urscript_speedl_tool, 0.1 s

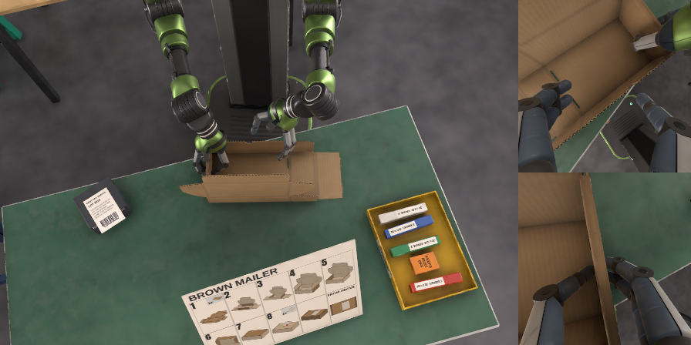R -216 1377 548, -22 87 -45, -98 -20 9, 4, tips 0 -20 142, 12 1 145, -12 1 146. L -29 1299 604, -38 87 -31, -74 -9 67, 92, tips 0 55 146, 12 -54 147, -12 -54 147. Base. Camera 2210, -4 93 37, 100 4 0

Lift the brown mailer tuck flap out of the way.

speedl(in_tool([0.006, 0.033, 0.003, 0.00, 0.00, 0.00]), a=5) # right
rq_move(255) # right
set_thumb([0.000, 0.000, 0.000]) # right
set_index([0.000, 0.000, 0.000]) # right
set_middle([0.000, 0.000, 0.000]) # right
speedl(in_tool([-0.010, -0.002, -0.012, 0.08, -0.02, -0.73]), a=5) # left
rq_move(68) # left
set_thumb([0.000, 0.000, 0.000]) # left
set_index([0.000, 0.000, 0.000]) # left
set_middle([0.000, 0.000, 0.000]) # left
set_base([0.000, 0.000, 0.00])
